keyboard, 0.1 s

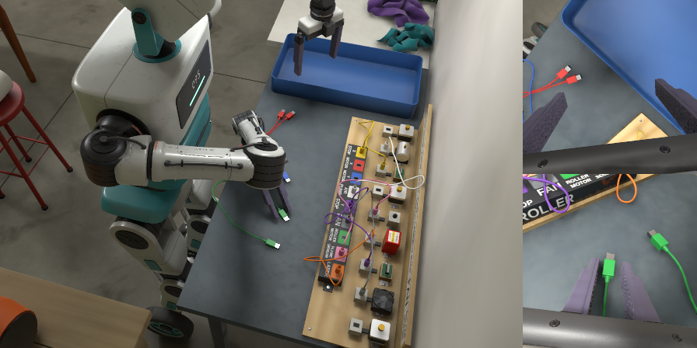R 61 1105 703, 37 70 -60, -85 0 -53, 31. L 171 946 1138, 0 100 0, 81 0 58, 128. Base. Camera 1124, 0 80 60, 100 -1 0

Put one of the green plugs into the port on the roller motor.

R> f1 x27
